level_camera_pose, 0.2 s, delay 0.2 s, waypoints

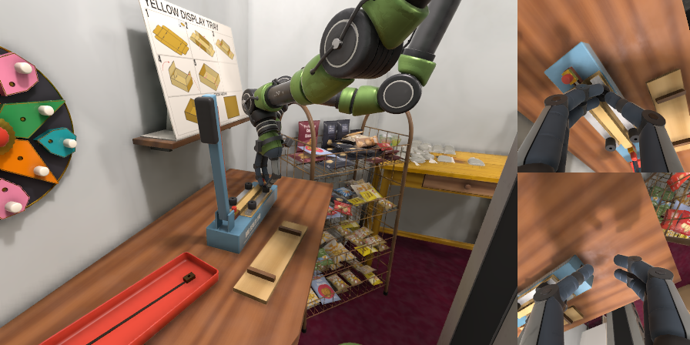R 41 265 859, 0 100 0, 75 0 66, 29, tips 0 -23 145, 12 22 147, -12 22 147. L 31 292 698, -2 100 4, 51 4 -86, 4, tips 0 10 143, 12 -9 144, -12 -13 146. Base. Camera 382, 1 35 94, 100 -2 0
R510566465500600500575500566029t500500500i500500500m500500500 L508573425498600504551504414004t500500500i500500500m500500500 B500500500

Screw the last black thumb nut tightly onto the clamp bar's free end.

R510566465500600499575500566028 L507574425498600505535505406000t500498498i500499499m500504497
